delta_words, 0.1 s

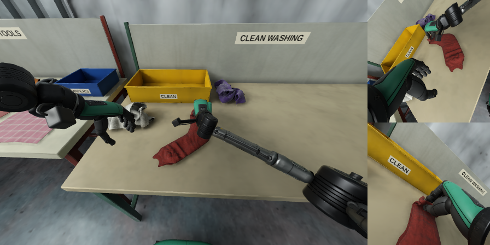R 61 378 477, 0 82 58, 2 -58 82, 3, tips 15 36 125, 21 53 126, 4 54 127, -13 47 121, -27 49 109. L -194 282 251, 0 100 -1, -59 0 -80, 48, tips 15 -15 125, 21 -79 125, 4 -78 125, -13 -79 122, -27 -81 109. Base. Head 3 32. Camera 1235, -1 68 73, 100 1 0

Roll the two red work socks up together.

R left 1 down 5 near 6 tipaway 3 close 3t502520493i499488497m500494497r500500500l499500500 L down 1 open 1t500500500i500500500m500499500r500500500l500501500
